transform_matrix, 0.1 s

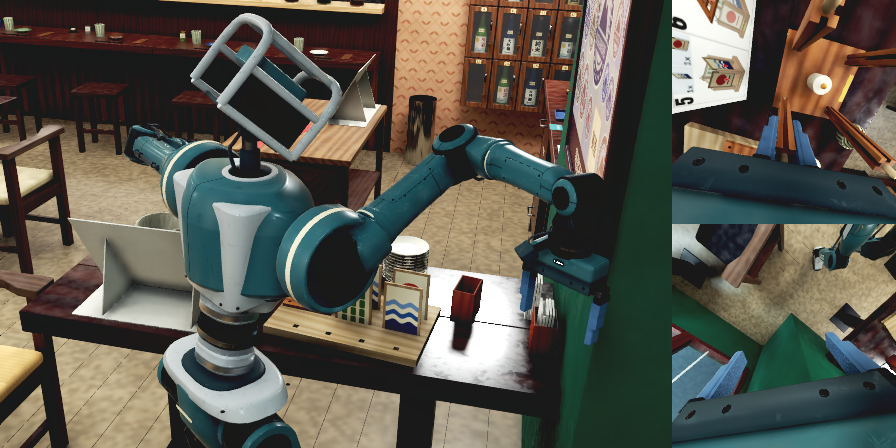R 257 -524 1202, 0 0 -100, 0 100 0, 110. L 351 552 908, 1 0 -100, 78 62 1, 18. Base. Camera -639 -1062 1800, 58 70 -41, 78 -63 3
right matrix: -1.000 -0.001 0.003 0.257 -0.001 1.000 -0.001 -0.524 -0.003 -0.001 -1.000 1.202; gripper: 0.110
left matrix: -0.624 0.781 0.010 0.351 0.781 0.624 0.002 0.552 -0.005 0.009 -1.000 0.908; gripper: 0.018
base: 0.000 0.000 0.000

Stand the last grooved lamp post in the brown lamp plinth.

right matrix: -1.000 0.000 0.003 0.257 0.000 1.000 -0.001 -0.524 -0.003 -0.001 -1.000 1.202
left matrix: -0.624 0.781 0.010 0.351 0.781 0.624 0.000 0.552 -0.006 0.008 -1.000 0.903; gripper: 0.001
